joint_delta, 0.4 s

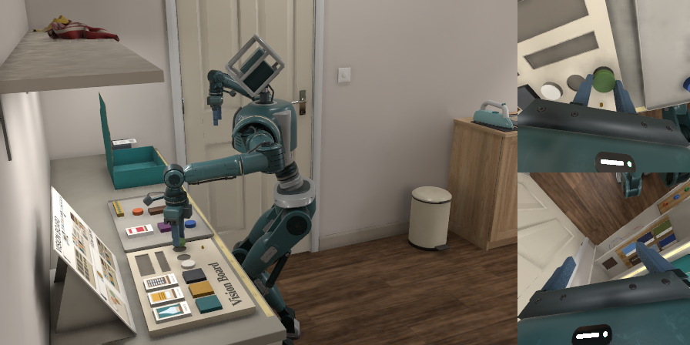R joints 125 88 -92 128 113 -115 45, 280 -360 204, 0 0 -100, 0 100 0, 110. L joints 71 108 -77 93 -85 84 -19, 265 624 56, 0 0 -100, -9 -100 0, 38. Torso joints 327. Base. Camera -95 2038 767, 7 -94 -33, -100 -7 -2

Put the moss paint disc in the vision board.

L493500484500501478499492 B500500500
